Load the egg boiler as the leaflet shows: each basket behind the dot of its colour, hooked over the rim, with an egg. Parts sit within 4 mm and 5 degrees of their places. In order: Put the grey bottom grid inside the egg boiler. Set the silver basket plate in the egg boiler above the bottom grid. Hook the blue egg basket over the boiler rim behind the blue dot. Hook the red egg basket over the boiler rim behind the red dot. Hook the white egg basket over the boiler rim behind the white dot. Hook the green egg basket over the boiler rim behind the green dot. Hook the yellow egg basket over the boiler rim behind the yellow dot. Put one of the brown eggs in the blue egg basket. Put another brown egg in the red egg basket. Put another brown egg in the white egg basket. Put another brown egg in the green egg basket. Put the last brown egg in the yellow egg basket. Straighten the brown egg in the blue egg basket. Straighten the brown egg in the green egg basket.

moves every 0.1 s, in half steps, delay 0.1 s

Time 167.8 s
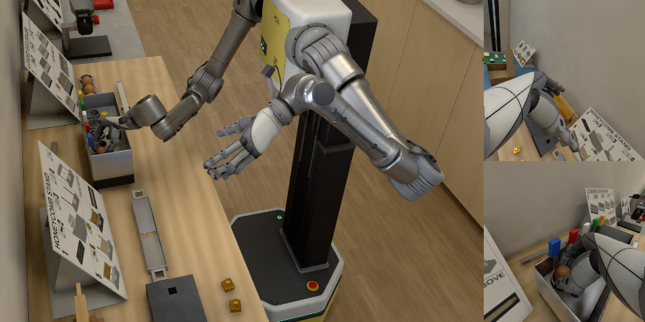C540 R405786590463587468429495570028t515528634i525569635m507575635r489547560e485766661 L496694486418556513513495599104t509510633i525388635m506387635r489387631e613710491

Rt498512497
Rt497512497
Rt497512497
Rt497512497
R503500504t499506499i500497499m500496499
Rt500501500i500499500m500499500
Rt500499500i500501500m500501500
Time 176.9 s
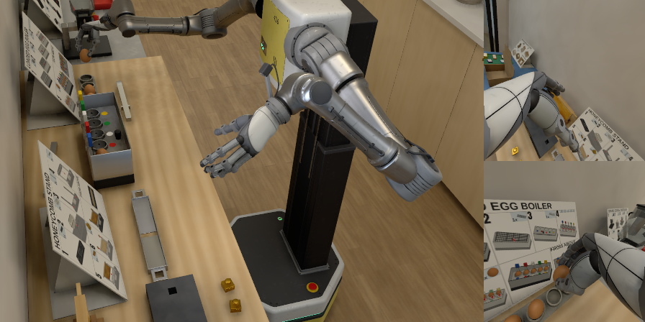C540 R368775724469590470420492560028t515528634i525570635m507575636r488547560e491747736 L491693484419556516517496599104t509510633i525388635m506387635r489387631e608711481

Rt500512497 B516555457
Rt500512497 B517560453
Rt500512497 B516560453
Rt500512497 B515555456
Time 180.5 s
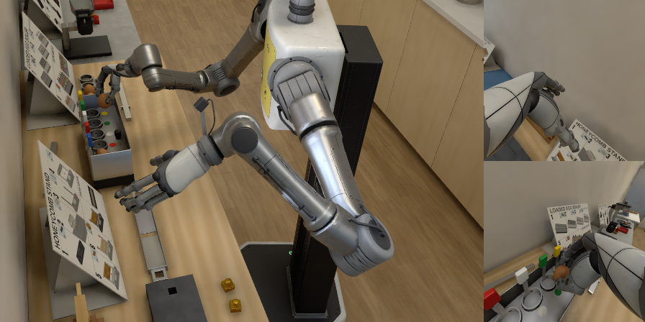C540 R402765624463590478435491576028t515527634i525570635m506574635r488547560e496766664 L458694460424556533537495593104t509510633i525388635m506387635r489387631e572711434

R508528385t499512497e484508421
R500558413t499512497e500510445
R494568452t499513497e510510471
R493554481t499513497e510506488
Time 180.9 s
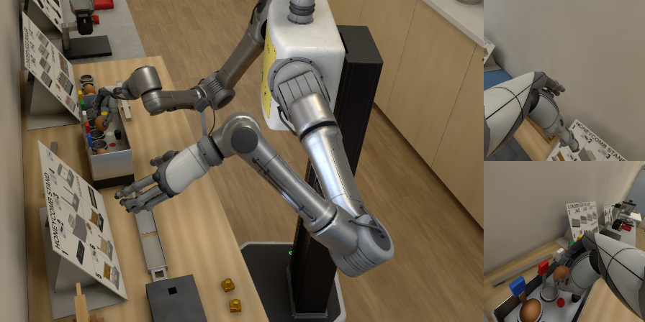C540 R402773605463590479435491576028t515527634i525570635m506574635r488547560e495768652 L458694460424556534537495593104t509510633i525388635m506387635r489387631e572711434

R496530500t498513497
R499514503t498512497
Rt498512497
Rt498513497
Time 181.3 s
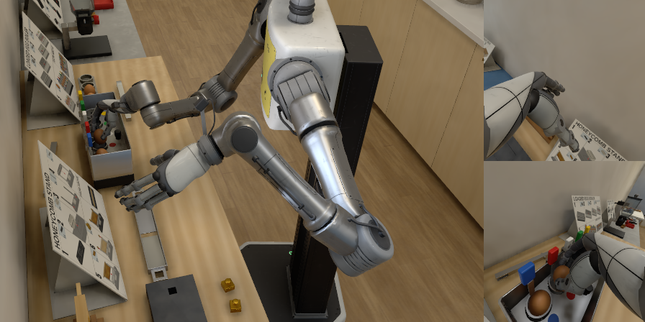C540 R401779604463590478435492576028t515527634i525570635m506574635r488547560e496769652 L458694460424556534538495593104t509510633i525388635m506387635r489387631e572711434

Rt498513497
Rt498512497
Rt498512497
Rt498512497
R502498504t498513497
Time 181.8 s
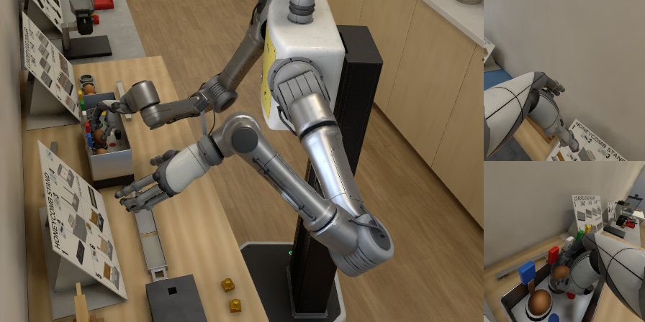C540 R401779604463590478435492575028t515527634i525570635m506574635r488547560e496769652 L458694460424556534538495593104t509510633i525388635m506387635r489387631e572711434

R503498505t498513497i500496499
Rt498512497
Rt498512497
Rt498512497
Rt497512497
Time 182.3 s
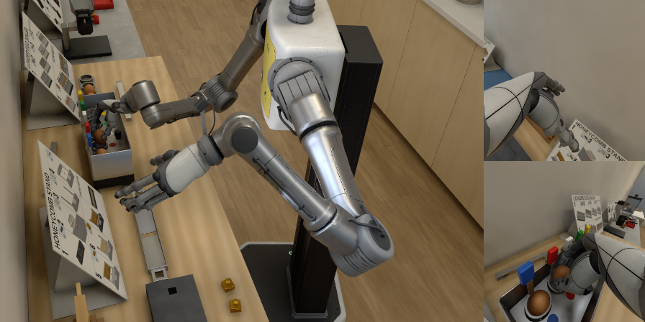C540 R401779605463590478435492575028t515527634i526570635m506574635r488547560e497769652 L458694460424556534538495593104t509510633i525388635m506387635r489387631e572711434

R501500502t497512497
R498510501t497512497m501493498
R497518499t497512497
R497524499t497512497
R497524499t497512497
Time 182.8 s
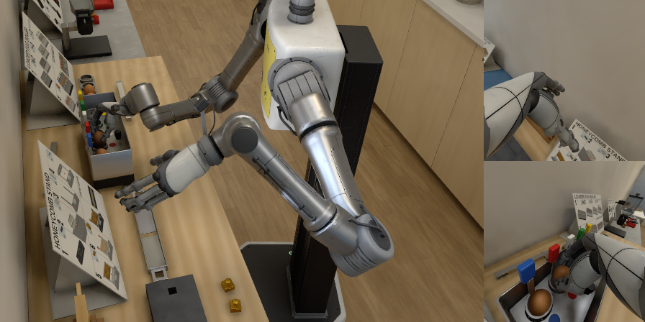C540 R400782604463590478435492575028t515527634i526570635m507574636r488547560e497769652 L458694460424556534538495593104t509510633i525388635m506387635r489387631e572711434

R500520500t497512497
R501516502t497512497
R501508502t497512497
R501502502t497512497
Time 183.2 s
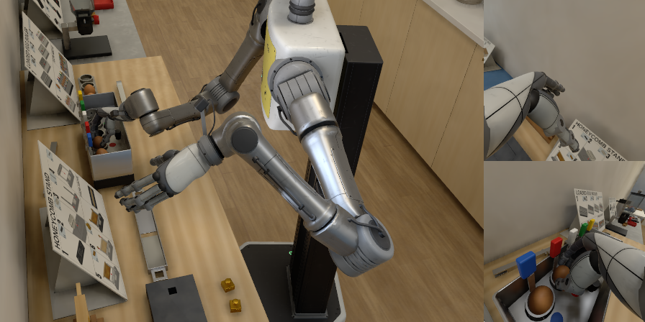C540 R400786604463590478435492575028t515527634i526570635m507574636r488547560e498770652 L458694460424556534538495593104t509510633i525388635m506387635r489387631e572711434

Rt497512497
Rt497512497
Rt498512497
Rt498512497
R504500503t498508498i499497499m500495498
Rt500502500i500499500m500499500
R501500502t500499500i500501500m500501500
hold
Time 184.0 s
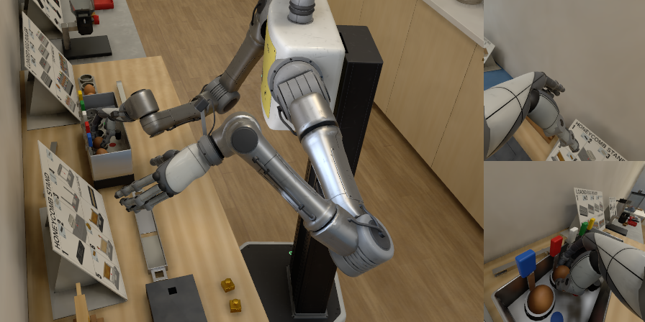C540 R400786604463590478435492575030t515526634i526570635m507575636r488547560e498770652 L458694460424556534538495593104t509510633i525388635m506387635r489387631e572711434

Rt500499500i500502500m500501500
Rt500499500m500501500
Rt499496500i500504500m500504500
Rt499493500i500509500m500507500r500498504
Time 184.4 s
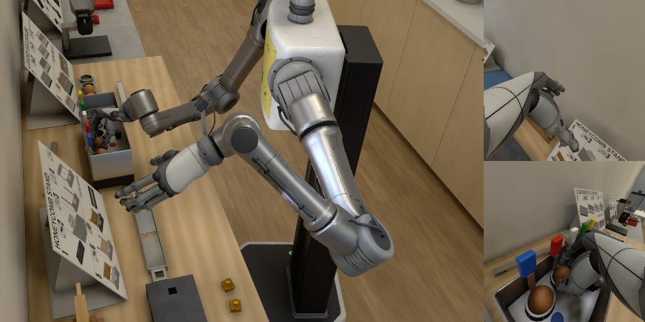C540 R400786604463590478435492575032t514525634i526572635m507576636r488547560e498770652 L458694460424556534538495593104t509510633i525388635m506387635r489387631e572711434

R504494503t499492500i500511500m500508500r500499506
R506482504t499495500m500504499r500499506
R509462505r501499506e488494503
R514438506m499500500e482492504
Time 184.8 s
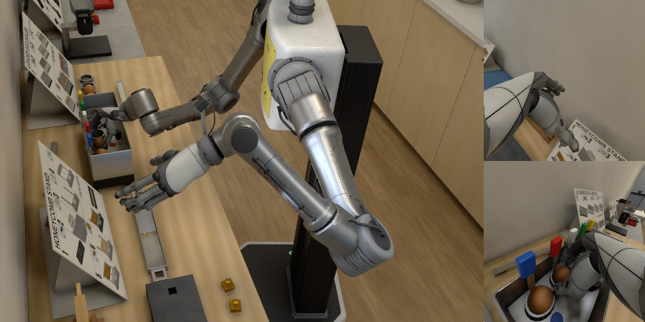C540 R401783604463590478435492575050t513517634i526583635m507584635r489545568e498769652 L458694460424556534538495593104t509510633i525388635m506387635r489387631e572711434

R516416519500498500500r500499503e479488508
R510400544500494500500e476484525
R500402573498488501500e475478550
R484434604498484501500r500500501e489478579
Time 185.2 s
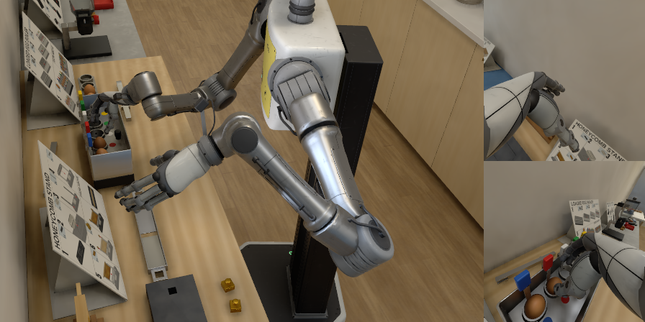C540 R402765612464590476432492573050t513517634i526583635m506584636r489544571e494766658 L458694460424556534538495593104t509510633i525388635m506387635r489387631e572711434

R468470627498484501500e507478597
R459498636498486501500e519476602
R456510633499486503500e525474597
R455518631499486503500e526472590
